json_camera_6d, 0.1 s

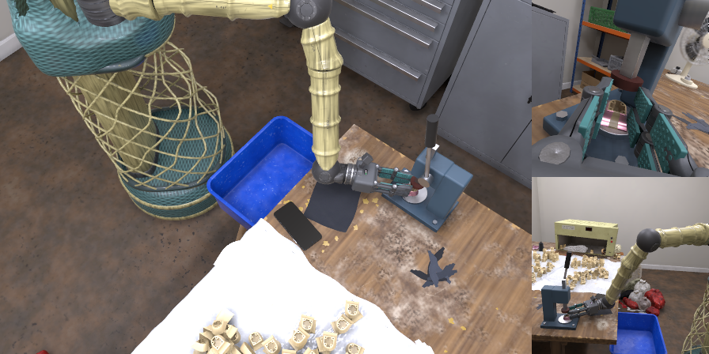R 405 20 1361, 98 18 -10, -21 85 -48, 31. Camera 1269, -5 -50 -86
{"arm": {"position": [0.405, 0.020, 1.361], "rotation": [0.001, -0.490, -0.872, -0.207, 0.853, -0.480], "gripper": 0.031}}

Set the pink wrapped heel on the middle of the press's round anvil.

{"arm": {"position": [0.408, 0.022, 1.365], "rotation": [0.013, -0.491, -0.871, -0.206, 0.851, -0.482], "gripper": 0.027}}
